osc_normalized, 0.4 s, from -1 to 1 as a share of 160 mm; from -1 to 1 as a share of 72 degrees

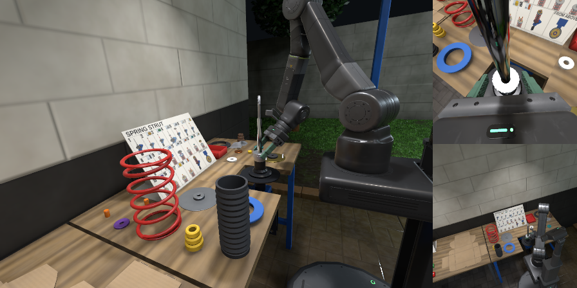R 402 -31 116, 57 43 -70, 59 -80 0, 74. Base. Camera 165 751 418, 47 -83 -30, -88 -47 -8

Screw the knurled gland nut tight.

[0.005, -0.005, -0.002, -0.005, 0.003, 0.483, -0.34, 0.000, 0.000, 0.000]
